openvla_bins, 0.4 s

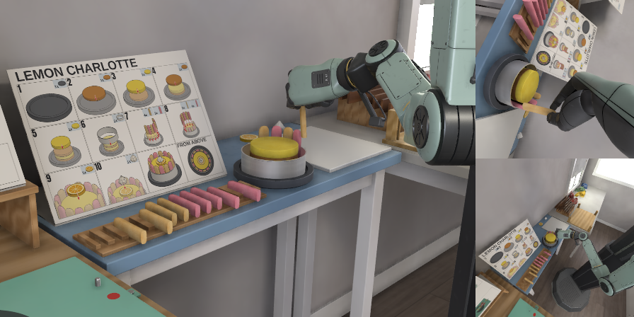R 142 -119 1355, -5 15 99, -100 1 -5, 0, tips 19 43 148, 22 68 150, 8 54 76, -14 52 67. Base. Camera 486, 2 -95 -32

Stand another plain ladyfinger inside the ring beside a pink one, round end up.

125 146 133 128 129 130 0 128 128 128 128 128 128 128 128 128 128 128 128 128 128 128
